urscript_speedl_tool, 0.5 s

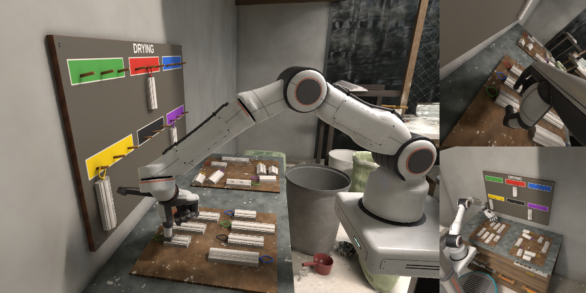R -153 549 756, 1 100 0, 20 0 98, 32, tips 22 29 160, 22 104 162, 9 62 105, -14 57 94, -30 56 85. Base. Camera 1382, 0 32 95, 100 1 0

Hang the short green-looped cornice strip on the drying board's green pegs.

speedl(in_tool([-0.001, -0.014, 0.068, 0.00, 0.00, -0.02]), a=5)
rq_move(194)
set_thumb([0.000, 0.000, 0.000])
set_index([0.000, 0.000, 0.000])
set_middle([0.000, 0.000, 0.000])
set_ring([0.000, 0.000, 0.000])
set_little([0.000, 0.000, 0.000])
set_base([0.000, 0.000, 0.000])
